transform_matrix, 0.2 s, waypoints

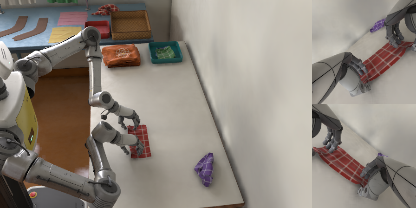R 555 33 25, 12 1 -99, 99 8 12, 35, tips 14 25 134, 26 75 136, 7 78 136, -11 79 133. L 554 198 23, 11 -1 -99, -99 9 -11, 35, tips 14 -25 134, 27 -74 136, 7 -78 136, -11 -79 133. Base. Camera 514 -995 1288, 11 73 -68, 99 -13 2
right matrix: -0.084 0.989 0.118 0.555 0.996 0.084 0.008 0.033 -0.002 0.118 -0.993 0.025; gripper: 0.035; thumb: 0.014 0.025 0.134; index: 0.026 0.075 0.136; middle: 0.007 0.078 0.136; ring: -0.011 0.079 0.133
left matrix: -0.091 -0.989 0.113 0.554 -0.996 0.091 -0.005 0.198 -0.005 -0.113 -0.994 0.023; gripper: 0.035; thumb: 0.014 -0.025 0.134; index: 0.027 -0.074 0.136; middle: 0.007 -0.078 0.136; ring: -0.011 -0.079 0.133
base: 0.000 0.000 0.000

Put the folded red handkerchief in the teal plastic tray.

right matrix: -0.085 0.990 0.113 0.548 0.996 0.085 0.009 0.032 -0.001 0.114 -0.994 0.025; gripper: 0.044; thumb: 0.014 0.021 0.134; index: 0.025 0.080 0.135; middle: 0.007 0.081 0.135; ring: -0.011 0.081 0.132
left matrix: -0.091 -0.990 0.109 0.547 -0.996 0.091 -0.004 0.198 -0.006 -0.109 -0.994 0.023; gripper: 0.044; thumb: 0.014 -0.021 0.134; index: 0.024 -0.080 0.135; middle: 0.006 -0.081 0.135; ring: -0.011 -0.081 0.132
